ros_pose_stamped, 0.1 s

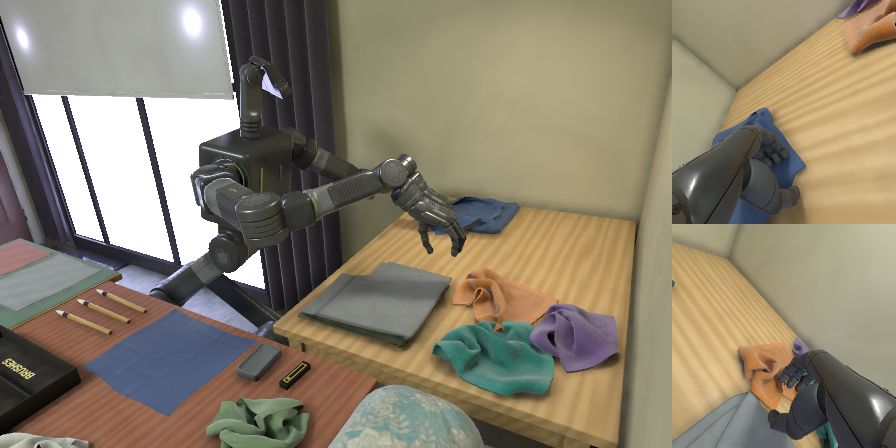R 661 -168 903, 11 1 -99, 98 14 11, 40, tips 15 19 124, 21 75 125, 4 74 125, -13 75 121, -28 77 109. L 588 180 796, 5 0 -100, -99 -10 -4, 40, tips 15 -19 124, 21 -74 126, 4 -74 126, -12 -75 121, -27 -77 109. Base. Camera 828 -1172 1413, -37 84 -40, 93 37 -7
right_pose: {position: {x: 0.6609, y: -0.1675, z: 0.9026}, orientation: {x: 0.655, y: 0.754, z: 0.038, w: 0.037}}
right_gripper: {position: 0.0402}
right_thumb: {thumb_x: 0.0151, thumb_y: 0.0192, thumb_z: 0.1243}
right_index: {index_x: 0.0211, index_y: 0.0745, index_z: 0.1254}
right_middle: {middle_x: 0.0039, middle_y: 0.0743, middle_z: 0.1251}
right_ring: {ring_x: -0.0129, ring_y: 0.0753, ring_z: 0.1214}
right_little: {little_x: -0.0277, little_y: 0.0768, little_z: 0.1090}
left_pose: {position: {x: 0.5880, y: 0.1797, z: 0.7958}, orientation: {x: -0.740, y: 0.672, z: -0.017, w: 0.015}}
left_gripper: {position: 0.0395}
left_thumb: {thumb_x: 0.0149, thumb_y: -0.0193, thumb_z: 0.1243}
left_index: {index_x: 0.0209, index_y: -0.0738, index_z: 0.1256}
left_middle: {middle_x: 0.0040, middle_y: -0.0740, middle_z: 0.1255}
left_ring: {ring_x: -0.0124, ring_y: -0.0746, ring_z: 0.1210}
left_little: {little_x: -0.0271, little_y: -0.0767, little_z: 0.1093}
base: {forward: 0.0000, left: 0.0000, turn_left: 0.000}

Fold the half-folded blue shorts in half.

right_pose: {position: {x: 0.6612, y: -0.1674, z: 0.9029}, orientation: {x: 0.655, y: 0.754, z: 0.038, w: 0.037}}
right_gripper: {position: 0.0404}
right_thumb: {thumb_x: 0.0152, thumb_y: 0.0185, thumb_z: 0.1243}
right_index: {index_x: 0.0211, index_y: 0.0748, index_z: 0.1254}
right_middle: {middle_x: 0.0039, middle_y: 0.0742, middle_z: 0.1251}
right_ring: {ring_x: -0.0129, ring_y: 0.0751, ring_z: 0.1214}
right_little: {little_x: -0.0276, little_y: 0.0766, little_z: 0.1090}
left_pose: {position: {x: 0.5888, y: 0.1795, z: 0.7925}, orientation: {x: -0.740, y: 0.672, z: -0.016, w: 0.015}}
left_gripper: {position: 0.0235}
left_thumb: {thumb_x: 0.0163, thumb_y: -0.0339, thumb_z: 0.1217}
left_index: {index_x: 0.0209, index_y: -0.0651, index_z: 0.1240}
left_middle: {middle_x: 0.0040, middle_y: -0.0695, middle_z: 0.1240}
left_ring: {ring_x: -0.0124, ring_y: -0.0677, ring_z: 0.1219}
left_little: {little_x: -0.0271, little_y: -0.0698, little_z: 0.1093}
base: {forward: 0.0000, left: 0.0000, turn_left: -0.001}
